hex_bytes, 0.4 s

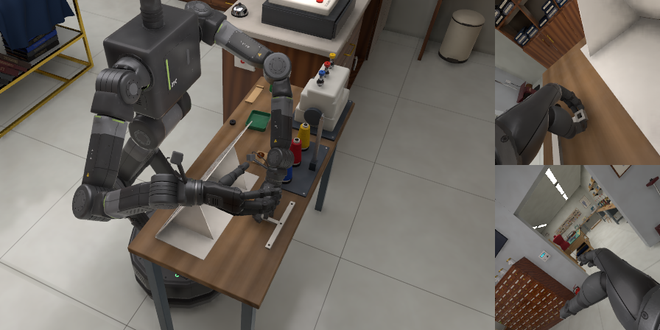R 52 754 695, 79 7 61, 61 -6 -79, 96, tips 15 -12 123, 21 106 124, 4 106 125, -13 107 122, -28 104 102. L 80 1224 961, -2 100 1, 42 0 91, 20, tips 15 -28 125, 24 -61 126, 6 -63 125, -10 -40 66, -21 -39 59. Base. Camera 1240, 2 71 70, 100 -3 0

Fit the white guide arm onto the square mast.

800800800800800800000800800800800800800800800800800800800800800800800800800800800800F7780A75D7D77F68577ED8018287EC8018057E77FE8007F3800800800
